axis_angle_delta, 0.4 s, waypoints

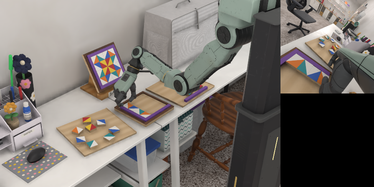R 623 102 50, 0 0 -100, -14 99 0, 26, tips 22 25 129, 22 88 131, 8 52 84, -13 50 73. Base. Camera -896 1241 1283, 66 -54 -53, -63 -78 1

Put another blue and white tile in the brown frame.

position: -3.7 15.4 0.6; rotation: -0.02 0.00 -1.00 15.5; gripper: 2.5; thumb: 0.0 0.0 0.0; index: 0.0 -0.1 0.0; middle: 0.0 0.1 0.5; ring: 0.0 -0.2 0.6
base: 0.0 0.0 0.0
